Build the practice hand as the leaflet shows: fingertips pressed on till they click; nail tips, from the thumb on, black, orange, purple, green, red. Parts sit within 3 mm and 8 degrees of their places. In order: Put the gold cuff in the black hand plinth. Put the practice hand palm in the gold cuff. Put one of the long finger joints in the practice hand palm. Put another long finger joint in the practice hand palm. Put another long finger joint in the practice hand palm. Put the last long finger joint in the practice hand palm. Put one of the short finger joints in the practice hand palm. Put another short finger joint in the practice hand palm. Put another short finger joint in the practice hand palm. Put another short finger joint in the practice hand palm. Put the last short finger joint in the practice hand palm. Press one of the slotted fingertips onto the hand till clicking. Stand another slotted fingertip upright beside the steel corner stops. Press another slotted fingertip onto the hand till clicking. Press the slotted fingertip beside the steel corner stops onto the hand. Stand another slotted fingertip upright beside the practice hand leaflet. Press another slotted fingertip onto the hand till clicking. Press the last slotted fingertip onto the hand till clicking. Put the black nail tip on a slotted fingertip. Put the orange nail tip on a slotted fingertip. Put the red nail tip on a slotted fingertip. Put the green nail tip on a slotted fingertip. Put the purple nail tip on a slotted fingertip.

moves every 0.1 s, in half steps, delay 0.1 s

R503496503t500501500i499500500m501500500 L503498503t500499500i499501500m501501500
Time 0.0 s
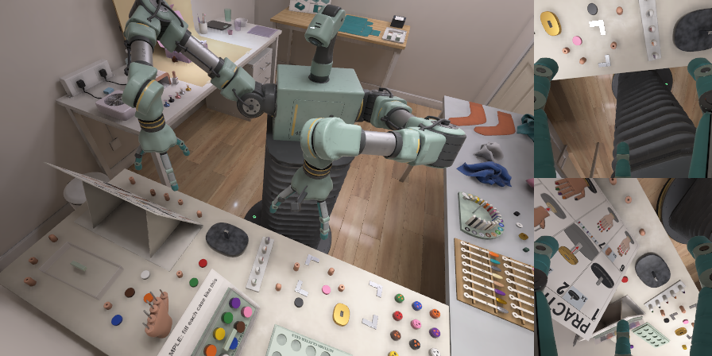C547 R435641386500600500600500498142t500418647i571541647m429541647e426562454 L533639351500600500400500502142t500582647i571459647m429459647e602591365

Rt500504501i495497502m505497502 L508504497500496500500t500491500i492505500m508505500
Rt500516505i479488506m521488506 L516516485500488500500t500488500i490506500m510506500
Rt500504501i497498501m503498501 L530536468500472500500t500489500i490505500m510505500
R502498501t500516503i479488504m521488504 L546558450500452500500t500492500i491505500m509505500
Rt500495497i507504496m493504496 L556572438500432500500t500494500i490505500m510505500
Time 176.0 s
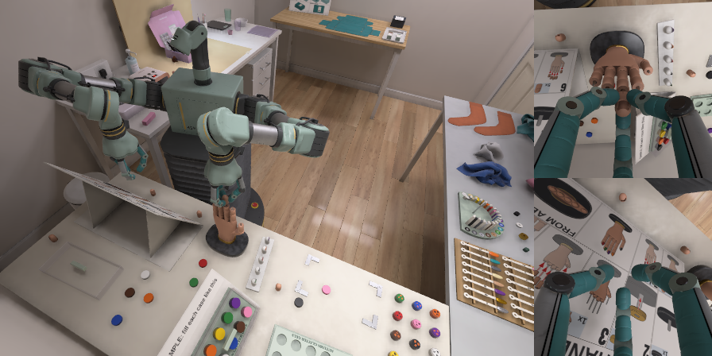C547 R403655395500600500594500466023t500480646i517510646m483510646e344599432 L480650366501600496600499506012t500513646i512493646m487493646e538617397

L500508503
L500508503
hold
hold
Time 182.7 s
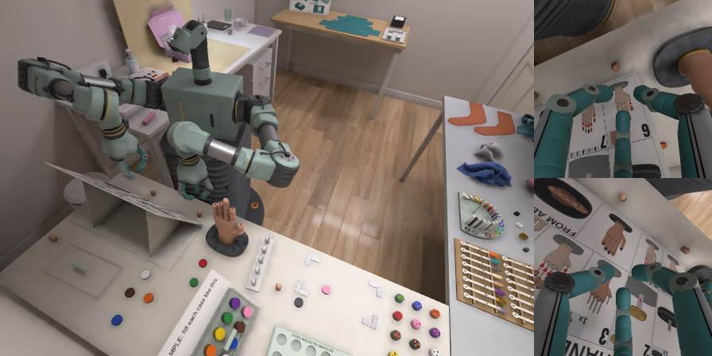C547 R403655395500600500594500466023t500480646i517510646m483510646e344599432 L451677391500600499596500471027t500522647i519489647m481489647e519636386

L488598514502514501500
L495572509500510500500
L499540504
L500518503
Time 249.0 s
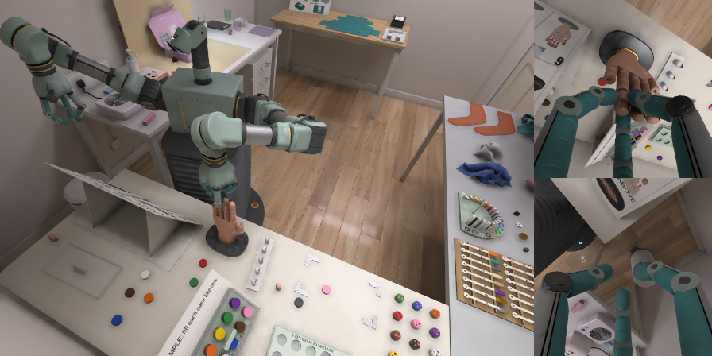C547 R351631428500600500400500501027t500478647i519510646m481511646e316598483 L475653368500600498583501556012t500514646i513493646m489493646e537614397

hold
L503510503499508502500t500477486i473516480m527516479
L503514503497514503500t500476485i471517478m529517477
L503518503497518503500t500475484i471517477m529518476
L503522503499516502500
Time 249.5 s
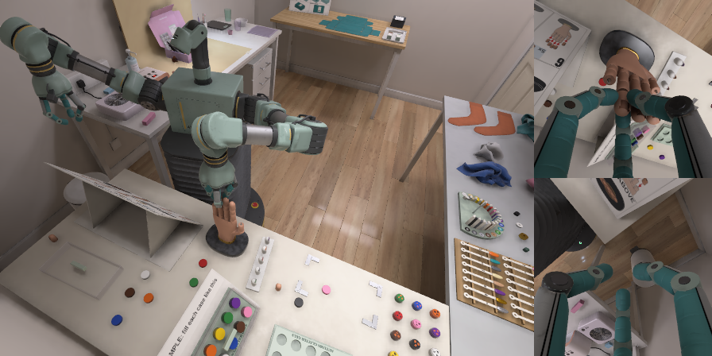C547 R351631428500600500400500501027t500478647i519510646m481511646e316598483 L475653368499600497585503553011t500513646i512493646m489493646e537615397

L503522503500502500500
L503520503500486500500
L503518503500472500500t500476485m530517476
L503518503501468498500
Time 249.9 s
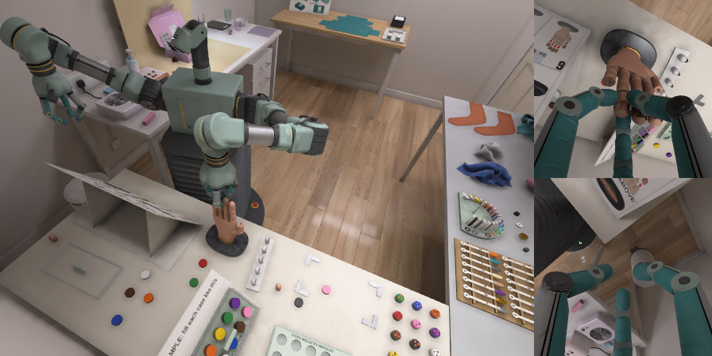C547 R351631428500600500400500501027t500478647i519510646m481511646e316598482 L475654368498600495586504550011t500513645i512492645m489494645e538616397

hold
L502512501503492500500
L502512501503508500500
L503512503503522500500
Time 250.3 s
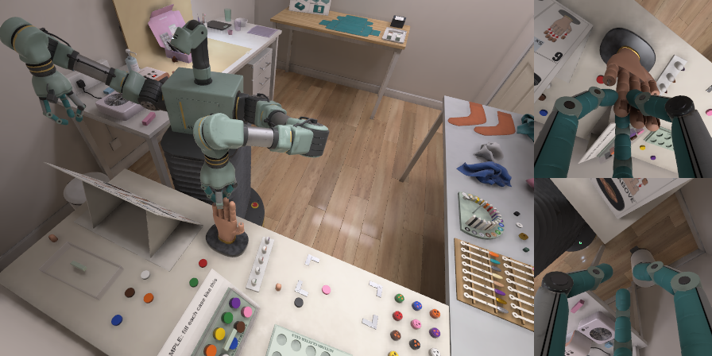C547 R351631428500600500400500501027t500478647i519510646m481511646e316598482 L475655368499600495579504561011t500513645i512492645m489493645e538617397

L504512501501530498500
L504512501501530498500
L502512501500522500500
hold
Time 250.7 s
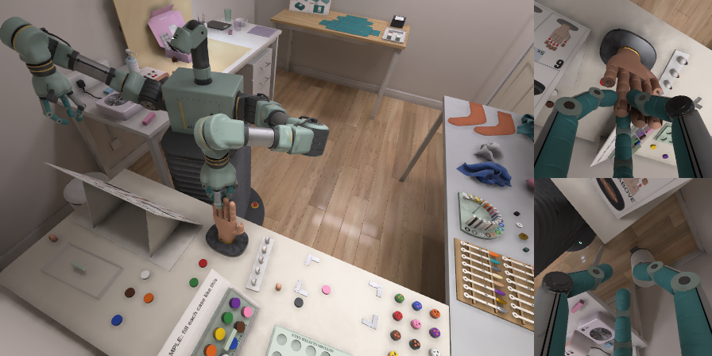C547 R351631428500600500400500501027t500478647i519510646m481511646e316598482 L475655368498600496586504550011t500513645i512492645m488494645e538617397

hold
hold
hold
L503506503
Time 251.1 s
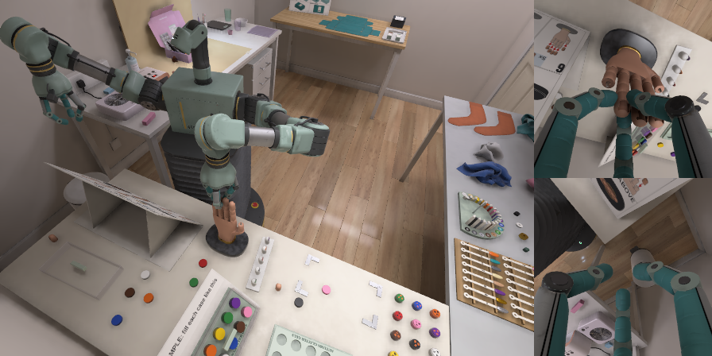C547 R351631428500600500400500501027t500478647i519510646m481511646e316598482 L475655368497600495589505546011t500513645i511491645m488495645e539617398

L503502503
L503500503501492498500
L502498501501484498500i472520477m531515476
L502498501501480498500
L502498501500482500500t500482490i478516484m524512484
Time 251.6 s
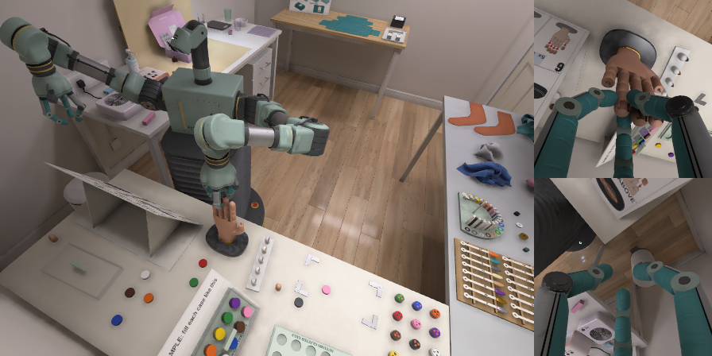C547 R351631428500600501400500501027t500478647i519510646m481511646e316598482 L475655368498600496587504548011t500513645i512491645m488495645e538616398

Lt500494497i491506496m509505496
Lt500501500i500499500m499500500
Lt500502500i501498500m498500500
Lt500503499i502498499m497499499
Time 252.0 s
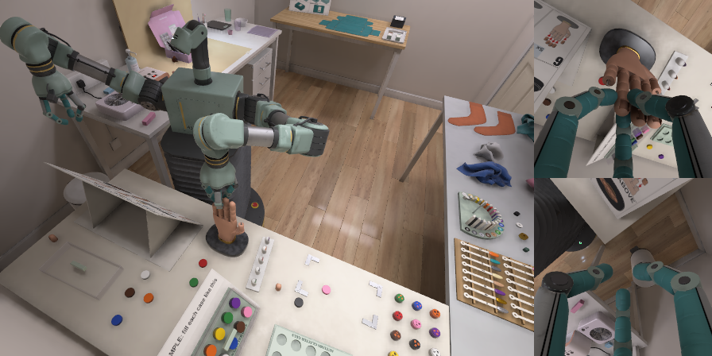C547 R351631428500600500400500501027t500478647i519510646m481511646e316598483 L475655368498600495583504555013t500515646i513491646m488494646e538616397

Lt500503499i503498499m497499499
Lt500507500i506498500m494496500
Lt500505501
Lt500504501
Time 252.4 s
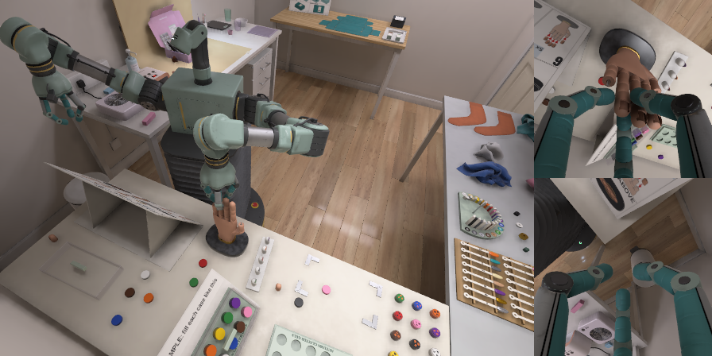C547 R351631428500600500400500501027t500478647i519510646m481511646e316598483 L475655368499600496583504555021t500519645i516489646m484492645e538616397

hold
hold
hold
R485510493500502500500
R465522483500504500500
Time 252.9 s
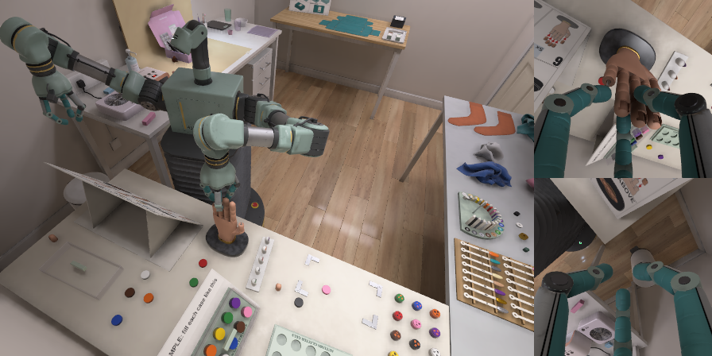C547 R351631428500600500400500501027t500478647i519510646m481511646e316598483 L475655368499600496583504555029t500523646i520488646m480489646e538616397

R440540469500508500500e479538487
R423552457499510502500e477546483 L500498503
R412566445500514500500
R409574434499518502500
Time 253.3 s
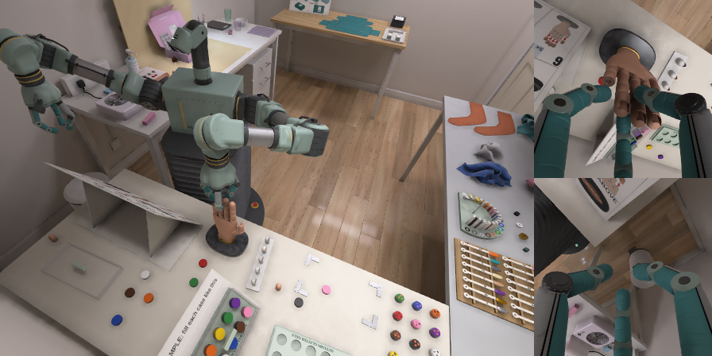C547 R342638423500600501400500505027t500478647i519510646m481511646e313603482 L475655368498600495583504555029t500523646i520488646m480489646e538616397

R412580427499522502500
R419584419499522502500
R430588413499524502500
R442592405499524502500
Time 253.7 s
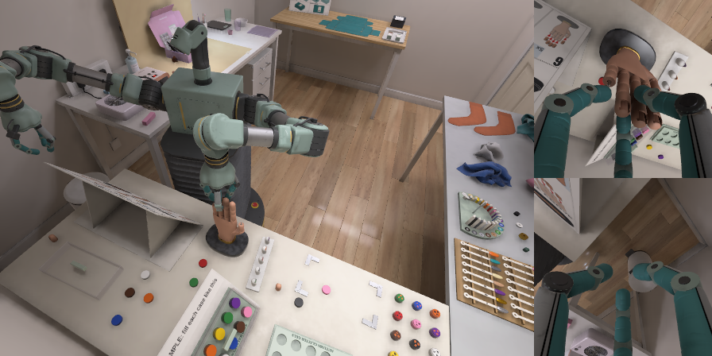C547 R327651410501600501401501517027t500478647i519510646m481511646e311610477 L475655368499600495583504555029t500523646i520488646m480489646e538616397

R458592398499526502500
R476592393499526502500
R496590388499524502500
R514588386499524502500
